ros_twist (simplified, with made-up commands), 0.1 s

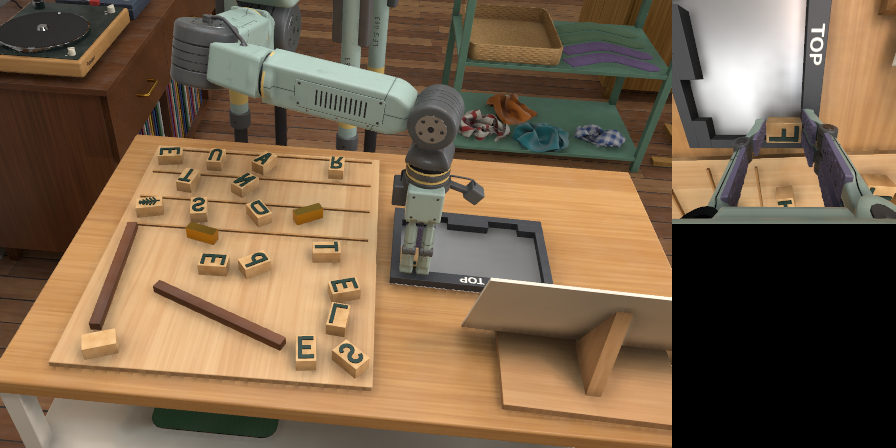R 595 412 37, 0 0 -100, 98 22 0, 44. Base. Camera 1369 521 728, -73 -23 -64, -33 94 3

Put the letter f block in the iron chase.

twist: {linear: {x: 0.000, y: 0.000, z: 0.000}, angular: {x: -0.02, y: 0.02, z: 0.01}}
gripper: {position: 0.038}
cmd_vel: {linear: {x: 0.000, y: 0.000}, angular: {z: 0.00}}
